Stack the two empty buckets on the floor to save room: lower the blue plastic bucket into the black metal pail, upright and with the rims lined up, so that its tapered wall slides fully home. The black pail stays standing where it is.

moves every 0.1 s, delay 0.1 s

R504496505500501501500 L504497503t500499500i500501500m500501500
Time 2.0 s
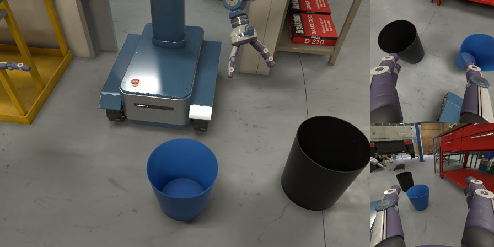C548 R365657429587506452452503413126t500425646i512574647m488574647e362604504 L556675469526573437404511473126t500575645i512426647m488426647e602579512

L504505498500500502500t500488500i500512500m500512500
L505515488500500505500
L501523479502499509500t500489500i500511500m500511500
L496529472503498513500t500492499i500511499m500511499
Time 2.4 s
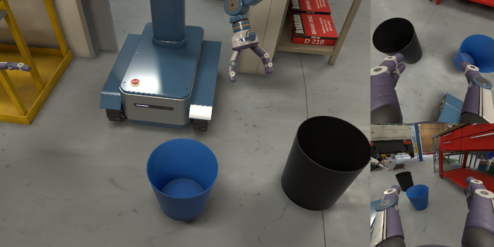C548 R365657429587507451451503413126t500425646i512574647m488574647e362603504 L557680466523574437404506473111t500564646i512437647m488437647e597576503

L486529471504497516500t500494500i500511500m500511500
L476526474505496517500t500494500i500511500m500511500
L469522480506493517500t500494500i500512500m500512500
L466519486506492516500t500493500i500512500m500512500
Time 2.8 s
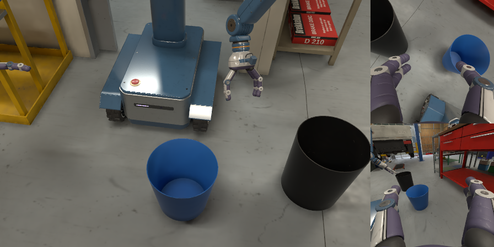C548 R365657429587507451451503413126t500425646i512574647m488574647e362603504 L548693453508581442407486467091t500557646i512449647m488449647e573570479

L464518491505490516500t500492500i500512500m500512500
L464519495505489515500t500492500i500512500m500512500
L465523495504488514500t500491500i500512500m500512500
L469526494504487514500t500491500i500512500m500512500
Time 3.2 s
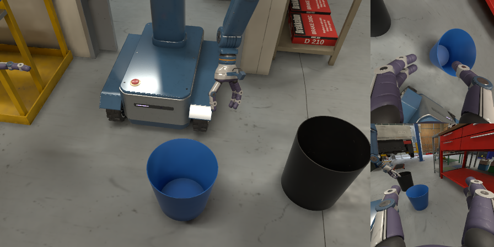C548 R365657429587507451451503413126t500425646i512574647m488574647e362603504 L532702449497586449419468451068t500548646i512463647m488463647e547572466

L473532492503487514500t500491500i500505500m500505500
L476539488503487513500t500489500i500505500m500505500
L480540486502488511500t500488500i500503500m500503500
L485536486502490509500t500499500i500502500m500502500
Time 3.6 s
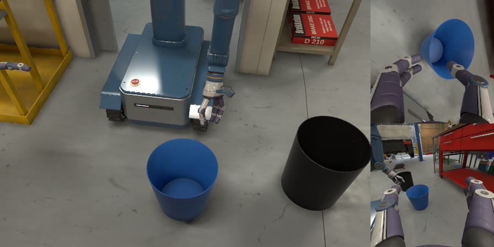C548 R365657429587507451451503413126t500425646i512574647m488574647e362603504 L521718444490587452437457435048t500536646i512471647m488471647e528584463

L491528489501493506500t500491498i500509498m500509498
L495521492501495504500t500495500i500501500m500501500
L497513495t500488497i500507498m500507498
L498506498500499501500t500498501i500497501m500497501
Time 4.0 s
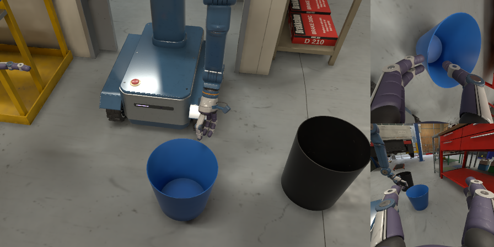C548 R365657429587507451451503413126t500425646i512574647m488574647e362603504 L517730439488587453448454428035t500528645i512476646m488476646e523597465

L499502499
Lt500503501
hold
hold
hold
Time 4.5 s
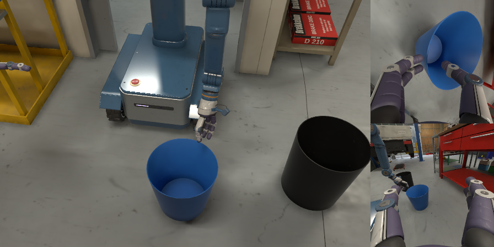C548 R365657429587507451451503413126t500425646i512574647m488574647e362603504 L516731438488587452448453428037t500527645i512474647m488474647e523599465

hold
hold
L500498502
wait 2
L500500501t500499500i500502500m500502500
L500505500t500495500i500505500m500505500
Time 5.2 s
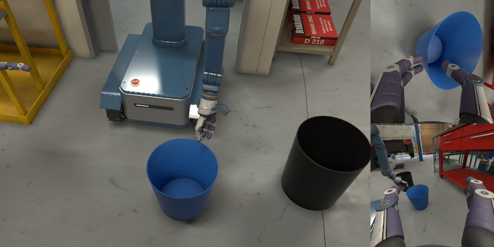C548 R365657429587507451451503413126t500425646i512574647m488574647e362603504 L516731439488587452448453428037t500527645i512474647m488474647e523599465

L500512498
L499519498t500496500i500505500m500505500
L498522498t500496500i500505500m500505500
L498519499t500496500i500505500m500505500
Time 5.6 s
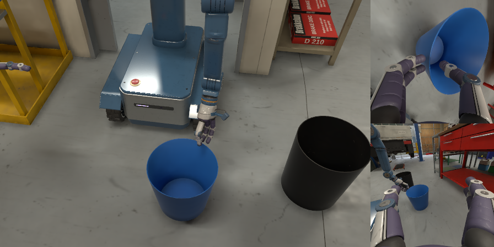C548 R365657429587507451451503413126t500425646i512574647m488574647e362603504 L516738438487587452448453428027t500523645i512479647m488479647e522604466

L499514500t500496500i500505500m500505500
L500509500t500496500i500505500m500505500
L500505500t500496500i500505500m500505500
Lt500496500i500506500m500506500
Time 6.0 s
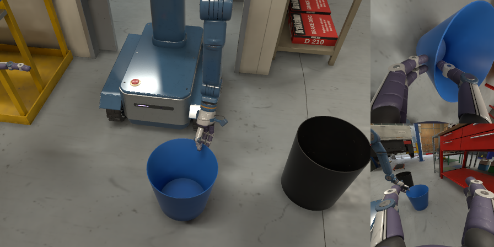C548 R365657429587507451451503413126t500425646i512574647m488574647e362603504 L516744437487587452448453428016t500518645i512485647m488485647e522611469

Lt500496500i500506500m500506500
Lt500496500i500506500m500506500
Lt500496501i500506500m500506500
Lt500496500i500506499m500501499
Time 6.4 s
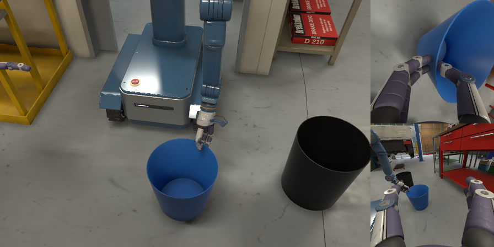C548 R365657429587507451451503413126t500425646i512574647m488574647e362603504 L516744437488587453448453428006t500513645i512491647m488490647e522612469

Lt500495500i500504500m500500499
Lt500499500i500501500m500503499
Lt500488494i500509495m500514495
L500498501499500501500t500477486i500519489m500523489
L500495501497500503500t500469480i500525485m500528485
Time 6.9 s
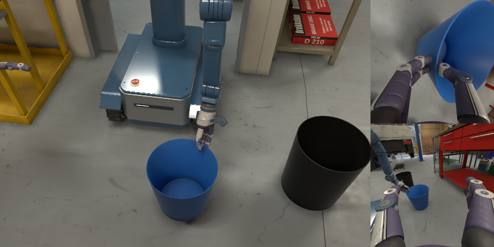C548 R365657429587507451451503413126t500425646i512574647m488574647e362603504 L516744437488587452448453428000t500510646i512495647m488491647e522612469

L500490502494500505500t500470480i500523487
L501481502493500505500
L503472502493500505500
L506462504494500504500
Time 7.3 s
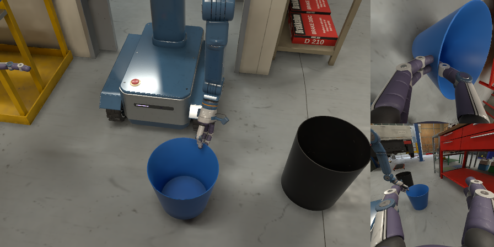C548 R365657429587507451451503413126t500425646i512574647m488574647e362603504 L516741437483583447451447431000t500510646i512496646m488492647e524610469

L509456506
L512456508
L514458509
L514467509
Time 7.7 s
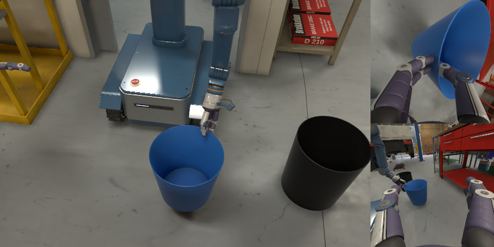C548 R365657429587507451451503413126t500425646i512574647m488574647e362603504 L519723440481581444452443433000t500511646i512496646m488493647e530595464

L513474507
L509483505
L505490504
hold
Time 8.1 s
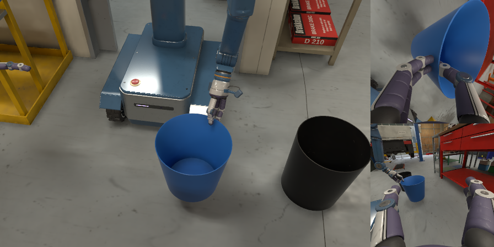C548 R365657429587507451451503413126t500425646i512574647m488574647e362603504 L524713442481581444452443433000t500511646i512496646m488493647e539585464

hold
hold
L504486501497496502500
L509473502497491502500
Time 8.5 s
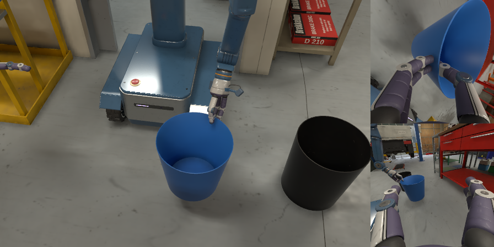C548 R365657429587507451451503413126t500425646i512574647m488574647e362603504 L525712443481581444452443433000t500511646i512496646m488493647e540584464

L513462503498486501500
L516454503499483500500t500468478i500521487m500525486
L517453502499482500500
L518456502498481500500
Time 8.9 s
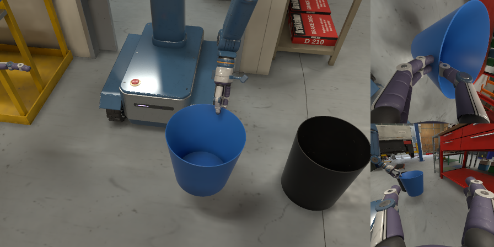C548 R365657429587507451451503413126t500425646i512574647m488574647e362603504 L530697443492581442465443426000t500511646i512497646m488493647e546571466

L518459502498481500500
L518462501498482500500
L519465501498482500500
L521468501498481500500
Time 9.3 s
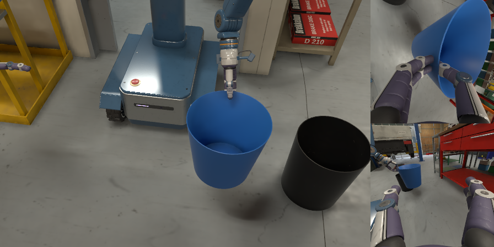C548 R365657429587507451451503413126t500425646i512574647m488574647e362604504 L538680444508581442486443419000t500511646i512496646m488493647e553554473

L522471501498481500500
L522473500498481500500
L523476499498481500500
L525478499498481499500
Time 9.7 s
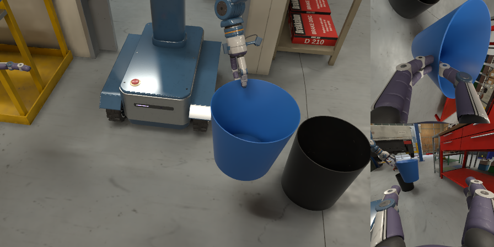C548 R365657429587507451451503413126t500425646i512574647m488574647e362604504 L547668444524581447510444418000t500511646i512496646m488493647e560544481

L528480498498481499500
L529483498498481499500
L530486498498481499500
L532487498498481498500
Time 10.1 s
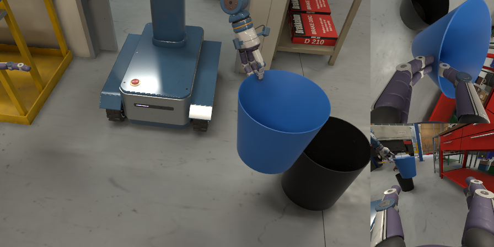C548 R365657429587507451451503413126t500425646i512574647m488574647e362604504 L558661443537582456532444424000t500510646i512496646m488493647e568540488

L534490498498481498500
L536492498498482498500
L539494497498482498500
L542497498499481499500
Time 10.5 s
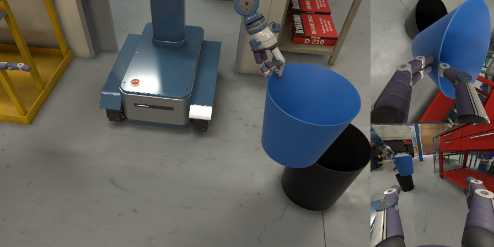C548 R365657429587507451451503413126t500425646i512574647m488574647e362604504 L571658442548582468551444435000t500511646i512496646m488493647e578542494

L544499498499481498500
L544501499498481498500
L540502500498484498500
L537502500499487498500i500521489
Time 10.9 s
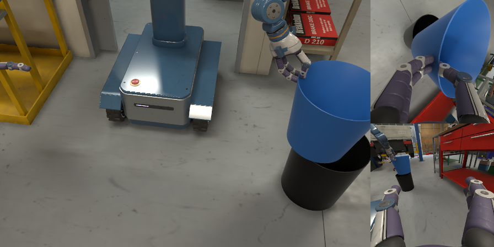C548 R365657429587507451451503413126t500425646i512574647m488574647e362603504 L589659441555582483568445452000t500510646i512496645m488493647e586549499

L530501501499490497500
L522500501499492497500
L514498502499495497500
L507497503499498498500
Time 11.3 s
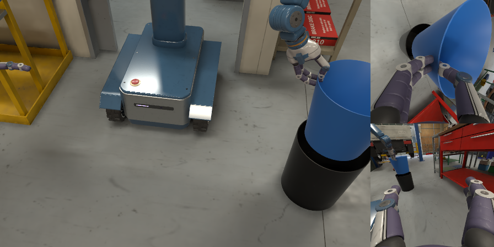C548 R365657429587507451451503413126t500425646i512574647m488574647e362603504 L602662440557582492575444464000t500510646i512496646m488493647e588553499

hold
L502496503499500497500
hold
L502496503499500497500
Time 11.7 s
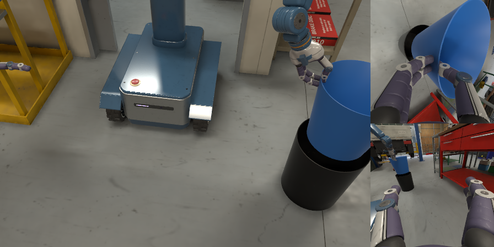C548 R365657429587507451451503413126t500425646i512574647m488574647e362603504 L603662440557582493575444465000t500510646i512496646m488493647e588554499

L502496504
hold
hold
hold
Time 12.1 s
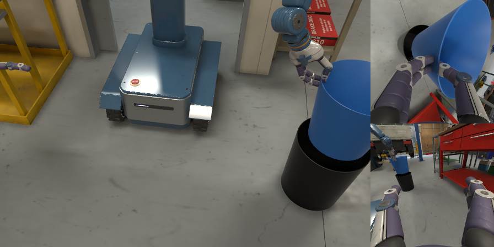C548 R365657429587507451451503413126t500425646i512574647m488574647e362603504 L603662440558581493575443465000t500510646i512496646m488493647e588554499

L502495504500500497500
hold
hold
hold
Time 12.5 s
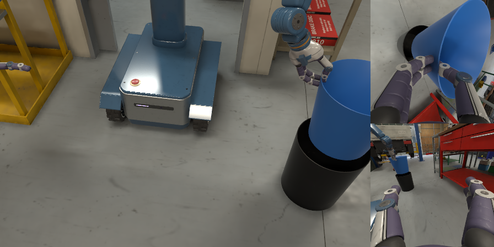C548 R365657429587507451451503413126t500425646i512574647m488574647e362603504 L603662440559581493574443465000t500510646i512496646m488493647e587553498

L502508504
L502521505
L501531505500500499500
L500536504
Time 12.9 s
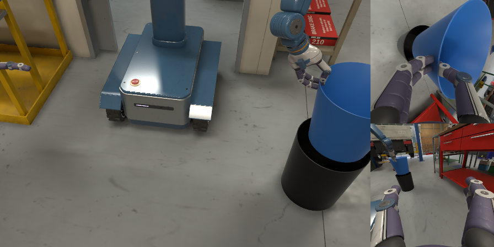C548 R365657429587507451451503413126t500425646i512574647m488574647e362603504 L604667440559580493574443465000t500510646i512496646m488493647e585555494

L501538503
L501538503
L500538503
L499539502
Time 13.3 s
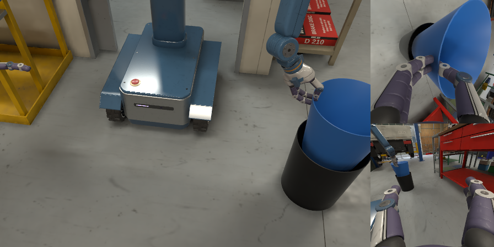C548 R365657429587507451451503413126t500425646i512574647m488574647e362603504 L604685441559581494574443464000t500510646i512496646m488493647e575563482

L500538502
L500537503t500467477i500520489m500524487
L500534503
L500530503500500498500
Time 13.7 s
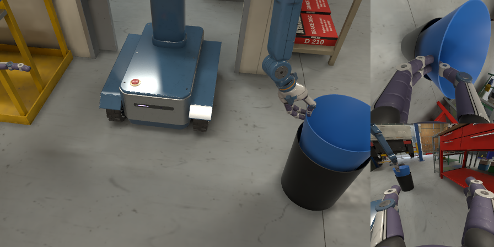C548 R365657429587507451451503413126t500425646i512574647m488574647e362603504 L604704441558581494574444464000t500510646i512496646m488493647e565579472

L500524503
L500516503
L500510503
L501505503
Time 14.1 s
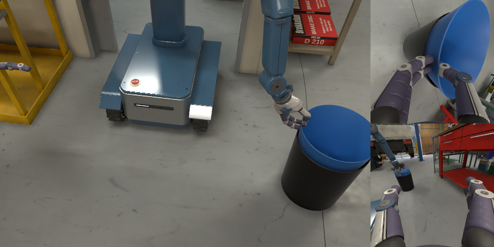C548 R365657429587507451451503413126t500425646i512574647m488574647e362603504 L603716441558581495574444464000t500510646i512496646m488493647e558591470

L500500502
hold
hold
hold
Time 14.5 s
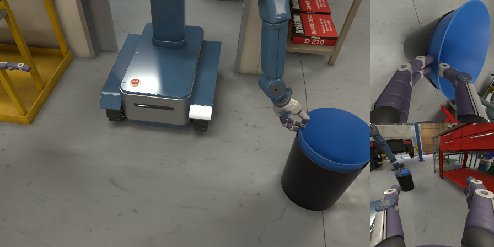C548 R365657429587507451451503413126t500425646i512574647m488574647e362603504 L603719441558581495574444464000t500510646i512496646m488493647e557594470

hold
hold
L501496501
hold
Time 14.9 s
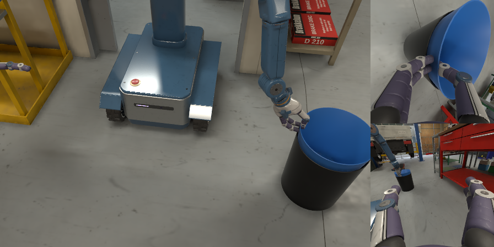C548 R365657429587507451451503413126t500425646i512574647m488574647e362603504 L603719441558581495574444464000t500510646i512496646m488493647e557594470

L500497502
hold
hold
L499498502
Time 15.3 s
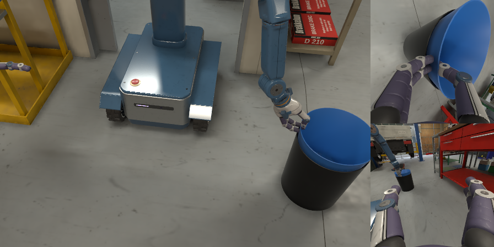C548 R365657429587507451451503413126t500425646i512574647m488574647e362603504 L604719441558581495574444464000t500510646i512496646m488493647e557594470

L498500501
L499500502
L500499502
hold
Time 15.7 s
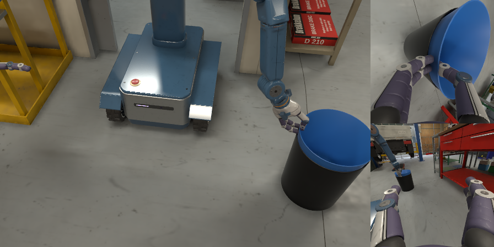C548 R365657429587507451451503413126t500425646i512574647m488574647e362603504 L603720440558581495574444464000t500510646i512496646m488493647e556595470

L500497503
hold
hold
L502497502499500500500t500474484i500515493m500519491
L503496501t500490496i500505498m500507498
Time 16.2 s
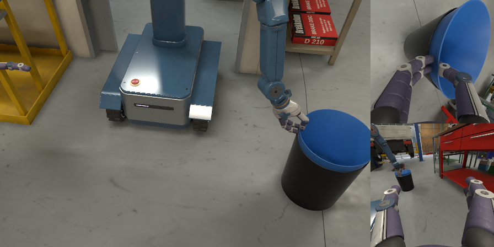C548 R365657429587507451451503413126t500425646i512574647m488574647e362603504 L603720441558581495574444464000t500510646i512496646m488493647e556596470

Lt500501500i500499500m500499500
L501494502t500503500i500497500m500497500
L499491503t500505500i500495500m500495500
L496488505t500517499i500481499m500484498
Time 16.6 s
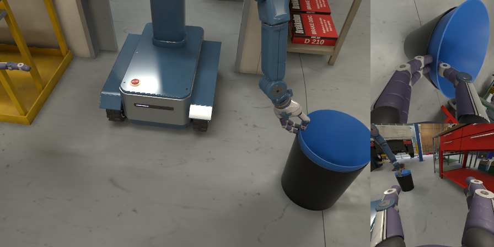C548 R365657429587507451451503413126t500425646i512574647m488574647e362603504 L604720440558582494575445464003t500512646i512493647m488489648e557595470

L491487508t500516500i500476499m500479498
L486488510i500481500m500484499
L488492508i500492500m500493500
L492497507
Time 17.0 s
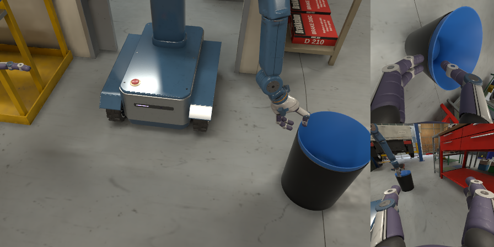C548 R365657429587507451451503413126t500425646i512574647m488574647e362603504 L600715442558581494575444464038t500527646i512473646m488472646e557590469

L496499505m500502501
hold
Lm500501500
hold
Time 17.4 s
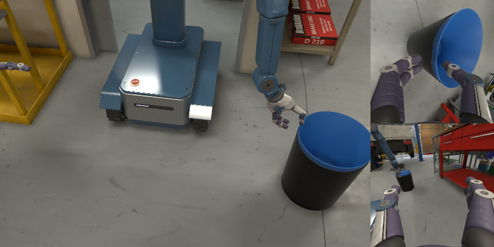C548 R365657429587507451451503413126t500425646i512574647m488574647e362603504 L597715443558581494575444464040t500529646i512471646m488472647e556589469

hold
hold
L500498504
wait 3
L500491504500500500500
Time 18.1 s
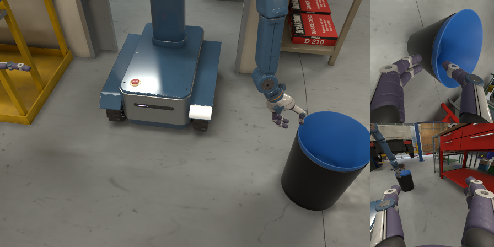C548 R365657429587507451451503413126t500425646i512574647m488574647e362603504 L597715443558581494575444464040t500529646i512471646m488472647e556589469

L500482504501500501500t500506500i500495500m500494500
L497471504501500503500t500518500i500483500m500482500
L493464505502500505500t500529500i500471500m500471500
L485459508502500505500t500536500i500464500m500464500
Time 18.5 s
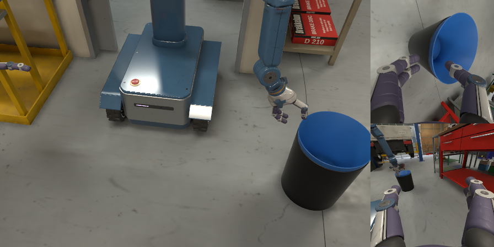C548 R365657429587507451451503413126t500425646i512574647m488574647e362603504 L596706443555583495576447463059t500539646i512463647m488463647e560581470

L479460511503500505500t500529500i500468500m500468500
L476466512503500505500t500518499m500480499
L477475512502499504500
L482484510502499503500t500504499
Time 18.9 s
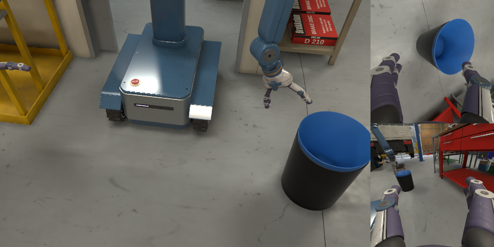C548 R365657429587506451451503413126t500425646i512574647m488574647e362604504 L586691447548587497580454461126t500572646i512426647m488427647e567564476

L487489508
L495494505
hold
L501499503
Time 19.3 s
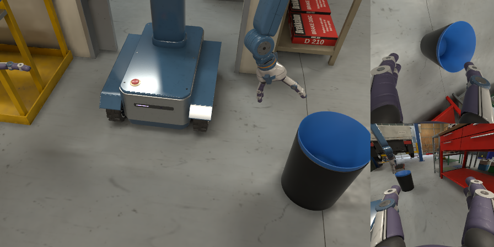C548 R365657429587507451451503413126t500425646i512574647m488574647e362603504 L581687448547588499581457461126t500575645i512426647m488426647e566559477

hold
hold
hold
hold
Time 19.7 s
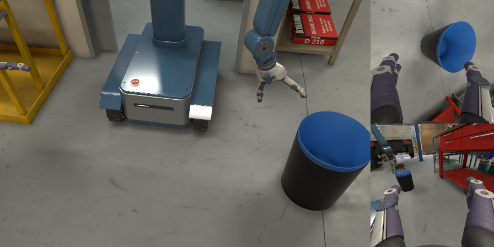C548 R365657429587507451451503413126t500425646i512574647m488574647e362603504 L581688449547588499581457461126t500575645i512426647m488426647e566559477

hold
hold
hold
hold
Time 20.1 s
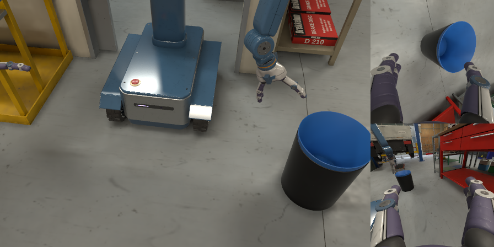C548 R365657429587507451451503413126t500425646i512574647m488574647e362603504 L581688449547588499581457461126t500575645i512426647m488426647e566559477

done
